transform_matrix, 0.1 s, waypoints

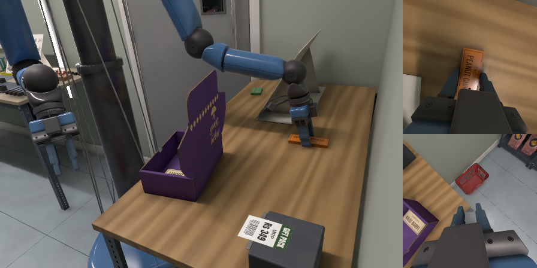R 457 -161 155, 58 2 -81, 3 -100 0, 28. L 463 541 17, 18 15 -97, 64 -77 0, 50. Base. Camera 1115 -64 513, -83 31 -47, 39 91 -10
right matrix: 0.811 0.027 0.584 0.457 0.021 -1.000 0.016 -0.161 0.584 -0.001 -0.812 0.155; gripper: 0.028
left matrix: 0.748 0.637 0.184 0.463 0.619 -0.771 0.152 0.541 0.239 0.000 -0.971 0.017; gripper: 0.050
base: 0.000 0.000 0.000

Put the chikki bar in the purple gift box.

right matrix: 0.808 0.025 0.589 0.458 0.023 -1.000 0.010 -0.161 0.589 0.005 -0.808 0.154
left matrix: 0.744 0.642 0.184 0.462 0.624 -0.767 0.153 0.540 0.240 0.001 -0.971 0.017; gripper: 0.047
